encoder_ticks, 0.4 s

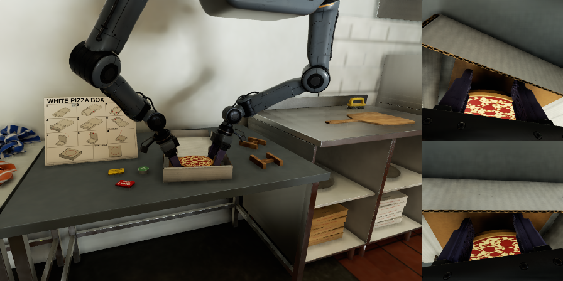R joints 3 16 -48 77 -38 -42 -7, 275 -5 31, 0 37 -93, -100 0 0, 60. L joints 1 34 -43 83 -45 -28 -5, 275 162 31, -1 -38 -93, 100 -1 0, 60. Torso joints 681. Base. Camera -672 416 461, 87 -37 -31, -39 -92 2
2086,2231,1503,2925,1617,1566,1965,60,2063,2440,1554,2989,1533,1726,1992,60,681,0,0,2048

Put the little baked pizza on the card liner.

2108,2202,1459,2902,1663,1465,1966,60,2078,2413,1520,2988,1563,1603,2004,60,681,0,0,2048
